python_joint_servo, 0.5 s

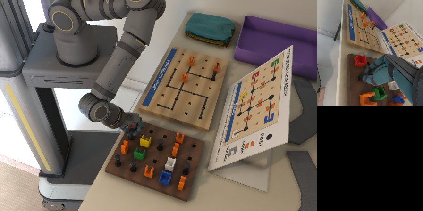R joints 12 66 -60 124 99 87 -159, 257 -232 821, 0 0 -100, 90 43 0, 6, tips 13 30 105, 18 50 106, 4 48 105. Torso joints 578. Base. Camera 304 -762 1573, 4 65 -76, 100 0 6
arm.servo_j([0.215, 1.146, -1.045, 2.168, 1.734, 1.517, -2.774])
arm.gripper.move(0.006)
arm.move_thumb(0.013, 0.030, 0.105)
arm.move_index(0.018, 0.050, 0.106)
arm.move_middle(0.004, 0.048, 0.105)
torso.move(0.578)
base.move(0.000, 0.000, 0.000)

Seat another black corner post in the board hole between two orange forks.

arm.servo_j([-0.165, 0.937, -1.272, 2.365, 1.656, 1.481, -2.589])
arm.gripper.move(0.000)
arm.move_thumb(0.013, 0.037, 0.103)
arm.move_index(0.017, 0.044, 0.104)
arm.move_middle(0.004, 0.046, 0.104)
